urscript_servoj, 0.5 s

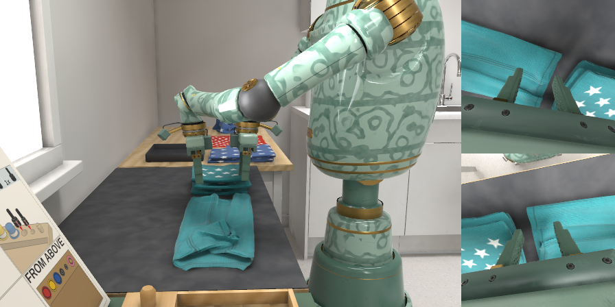R joints 41 19 -71 113 84 -129 121, 324 -42 884, 7 1 -100, -5 100 1, 51. L joints 59 0 -73 67 93 -112 -80, 450 -23 882, -9 1 -100, 4 -100 -1, 50. Torso joints 403. Base. Camera 411 1138 1180, -4 -98 -20, -100 4 -1
servoj([0.7073, 0.3386, -1.2439, 1.9752, 1.4605, -2.2448, 2.1138]) # right
rq_move(138) # right
servoj([1.0360, 0.0079, -1.2741, 1.1607, 1.6158, -1.9596, -1.3975]) # left
rq_move(139) # left
set_torso([0.403])
set_base([0.000, 0.000, 0.0000])

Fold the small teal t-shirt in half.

servoj([0.6826, 0.3203, -1.2295, 1.9505, 1.4241, -2.2422, 2.1809]) # right
servoj([1.0403, -0.0755, -1.2695, 1.0252, 1.5720, -1.9095, -1.5438]) # left
set_base([0.000, 0.000, 0.0001])
